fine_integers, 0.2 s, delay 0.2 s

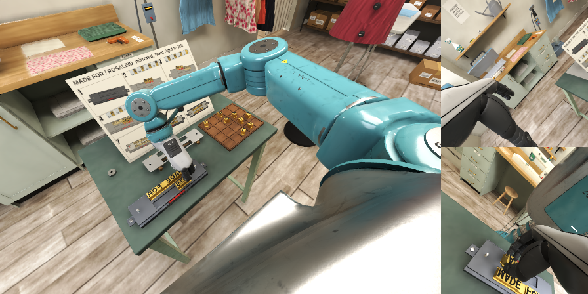R 397 -118 67, 12 0 -99, -99 0 -12, 13, tips 15 31 124, 24 59 125, 7 60 125. L 504 353 419, 0 0 -100, -100 0 0, 96, tips 15 12 123, 21 -106 124, 4 -106 125. Base. Head -38 52. Camera 120 -46 519, 49 -38 -79, -61 -79 0
39725,-11820,6683,-21615,21574,-1300,1338,1484,3103,12401,2395,5898,12532,682,5984,12510,50376,35255,41917,22219,-22203,-14,9600,1523,1200,12310,2117,-10566,12424,412,-10620,12530,0,0,0,-6603,9061

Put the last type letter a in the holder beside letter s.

37972,-6579,6649,-22560,20264,-1331,24,1593,4066,12142,2290,5356,12358,647,5503,12315,50355,35274,41980,22217,-22207,2,9600,1523,1199,12310,2117,-10566,12424,412,-10620,12530,2,1,0,-6581,9054
